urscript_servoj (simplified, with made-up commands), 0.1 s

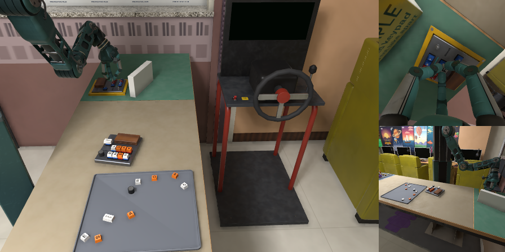R joints -49 27 84 -41 -102 -108, 429 290 869, 0 0 -100, -81 59 0, 9, tips 0 -8 152, 13 8 152, -13 8 152. Torso joints 697. Base. Camera -61 -949 1495, 50 64 -58, 79 -62 1
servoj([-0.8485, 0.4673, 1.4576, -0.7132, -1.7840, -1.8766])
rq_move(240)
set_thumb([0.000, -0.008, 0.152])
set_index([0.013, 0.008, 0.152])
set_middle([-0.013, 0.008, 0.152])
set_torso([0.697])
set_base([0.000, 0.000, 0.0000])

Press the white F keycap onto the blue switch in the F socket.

servoj([-0.8446, 0.4845, 1.4022, -0.7060, -1.7472, -1.8446])
rq_move(255)
set_thumb([0.000, -0.007, 0.151])
set_index([0.005, 0.006, 0.149])
set_middle([-0.005, 0.006, 0.149])
set_base([0.000, 0.000, 0.0004])
